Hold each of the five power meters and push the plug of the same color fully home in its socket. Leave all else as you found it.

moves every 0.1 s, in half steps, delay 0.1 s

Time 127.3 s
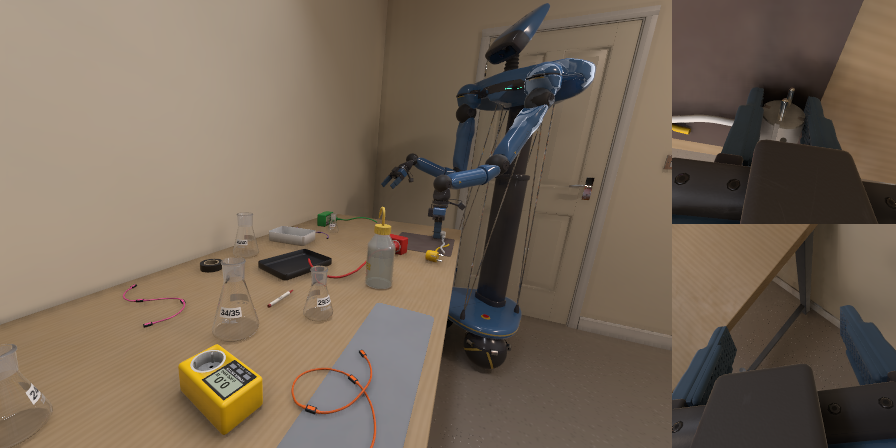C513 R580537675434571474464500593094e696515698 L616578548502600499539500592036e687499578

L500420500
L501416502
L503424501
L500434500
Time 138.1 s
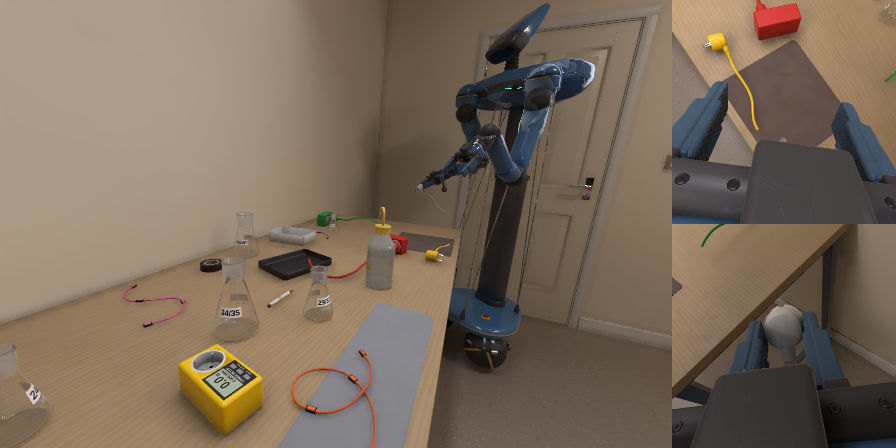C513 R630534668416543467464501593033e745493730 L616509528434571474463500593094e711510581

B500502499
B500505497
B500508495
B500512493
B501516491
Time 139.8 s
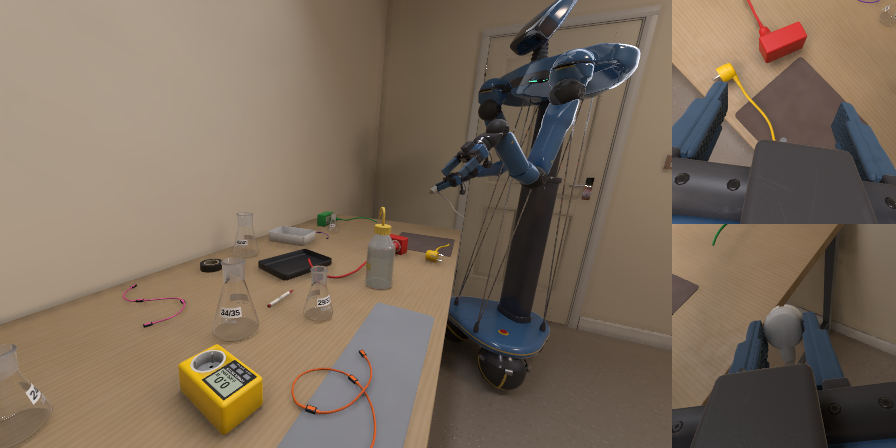C513 R646534643411543483481501598033e771493680 L607509508431571486481500598094e709510541

B503552471
B503554469
B503556468
B503557468
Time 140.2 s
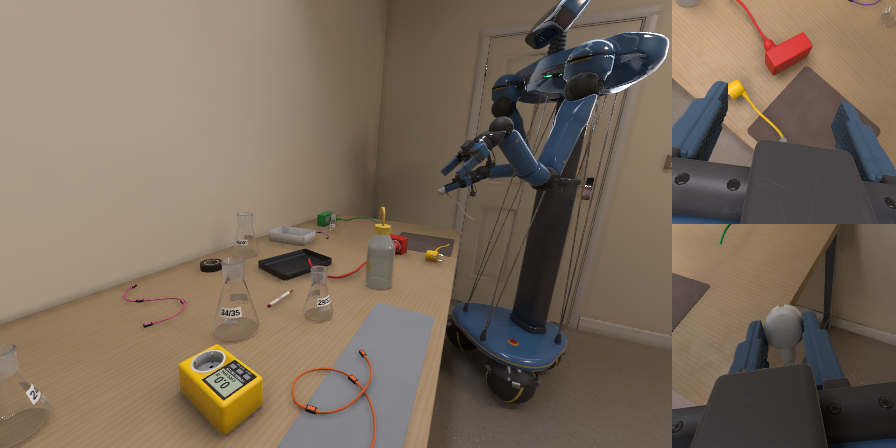C513 R652534629410543491490501600033e781493654 L601509498430571493490500599094e706510521

B503558467
B503560466
B504561465
B504561465
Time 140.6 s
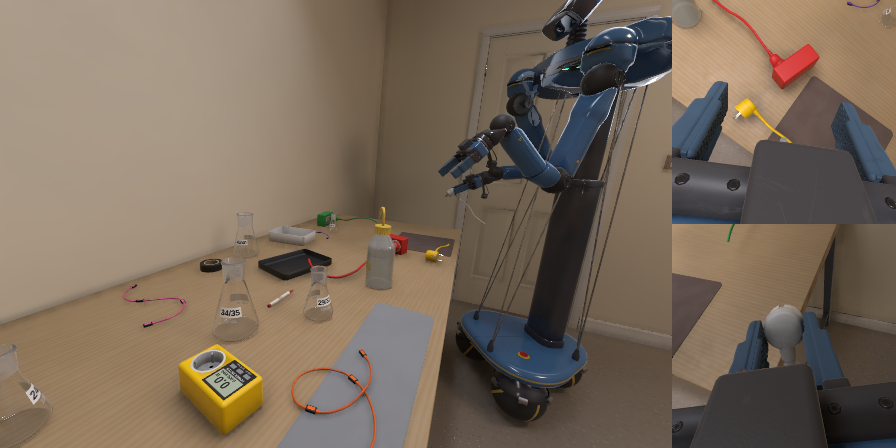C513 R657534612409542500501501600033e788493624 L593509488429571500500500600094e699510499

B503561465
B503562465
B504563464
B504563464
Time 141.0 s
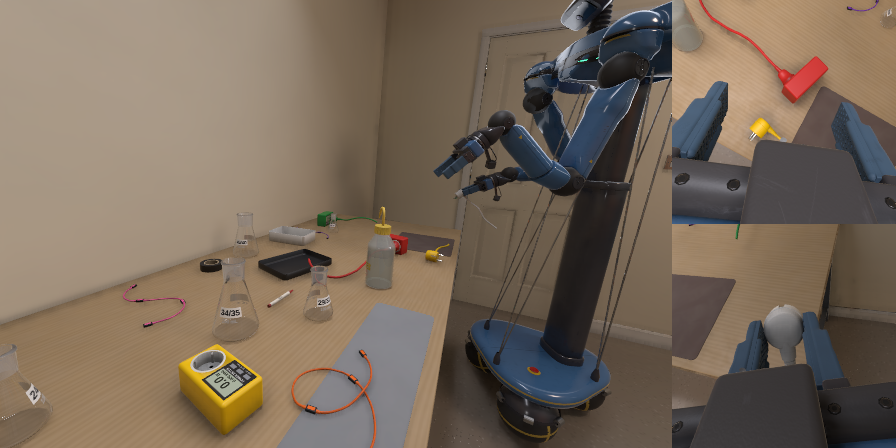C513 R661534595410543510511501599033e792493592 L584509478430571508511500599094e691510477

B503563464
B503562465
B504561465
B504561465
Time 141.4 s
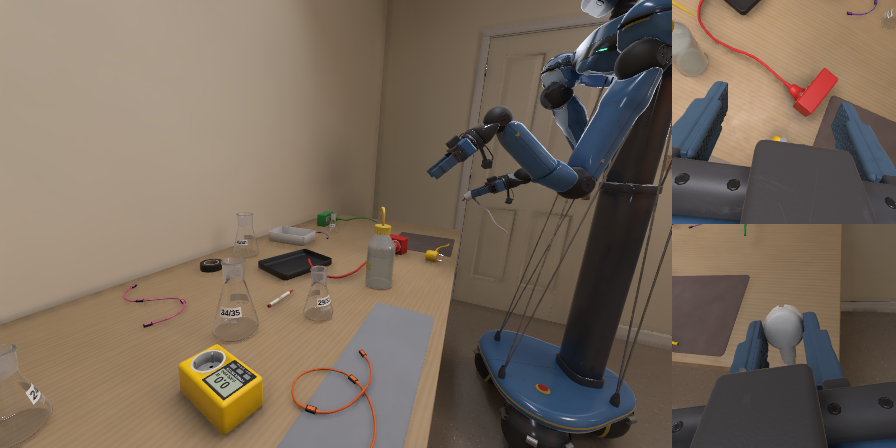C513 R663534576412542520522500597033e793493559 L573509468431571516522500598094e679510457

B503560466
B503559467
B503557467
B503556468
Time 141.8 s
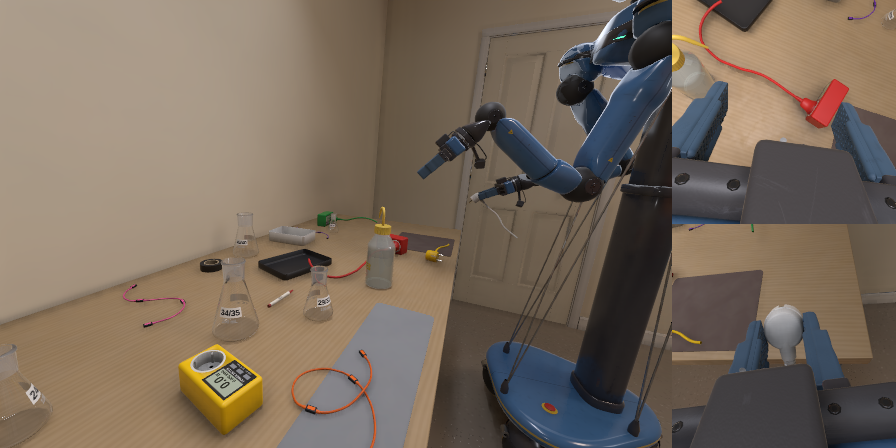C513 R663534559414542529532500595033e790493529 L562509461433571523532500595094e667510438

B503554470
B503552471
B502550471
B502548472
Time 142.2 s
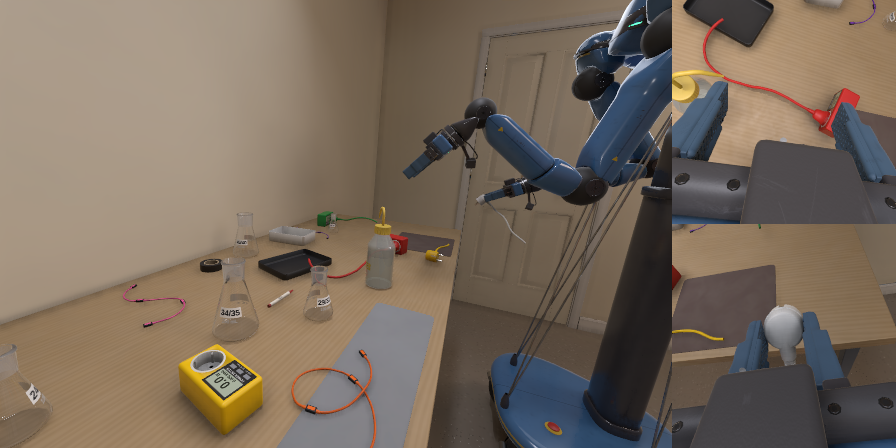C513 R661534543417543537541500591033e785493502 L552509455436571529541500591094e654510423

B502546474
B502543476
B502541477
B502538478
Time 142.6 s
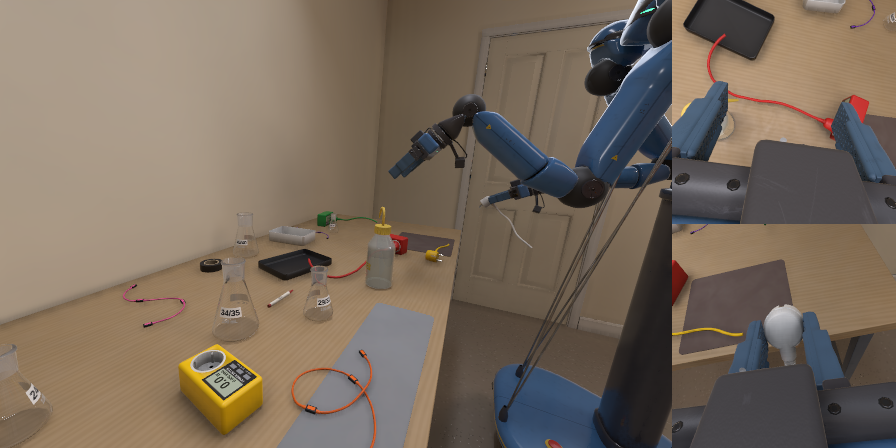C513 R658534530421542543548500588033e779493480 L543509451438571534548500588094e642510412

B501535480
B501532482
B501529483
B501526485
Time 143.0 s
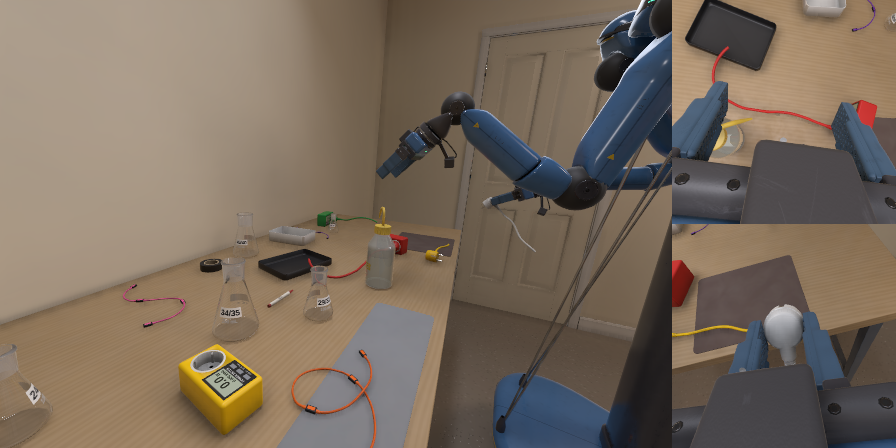C513 R656534521423543548553500585033e774493464 L535509449440571538553500585094e633510403

B501522487
B501519489
B501516491
B500513493
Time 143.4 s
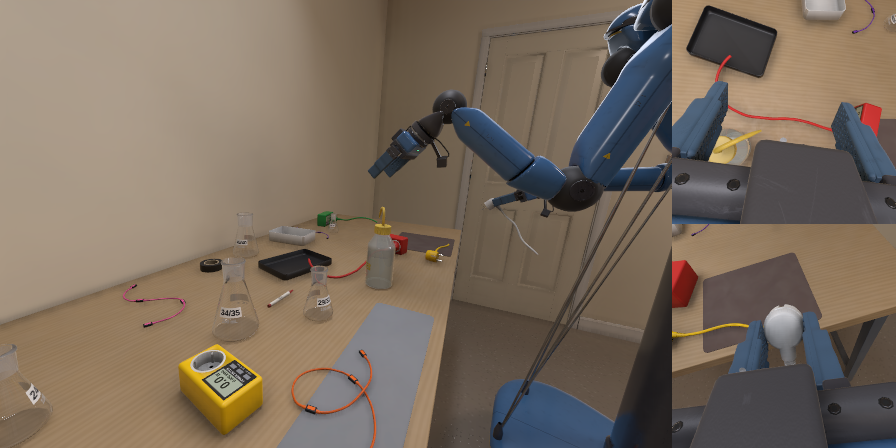C513 R654534515425543551557500582033e770493454 L531509447442571540556500583094e627510399

B500509495
B500506497
hold
B500502500
